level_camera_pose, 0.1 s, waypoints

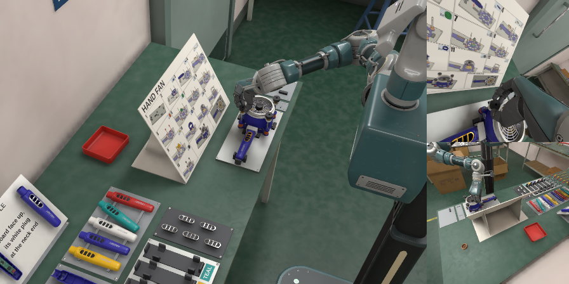R 157 1108 1244, -1 100 0, -48 -1 88, 17, tips 13 31 124, 24 64 125, 5 62 125, -10 42 56, -22 41 51. Base. Camera 1963, 4 72 69, 100 -5 0
R539777561499600500452499588017t500500500i500500500m500500500r500500500l500500500 B500500500

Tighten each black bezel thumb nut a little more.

R539777561499600500464500593002t504513496i498492497m500494498l501499501 B501501500
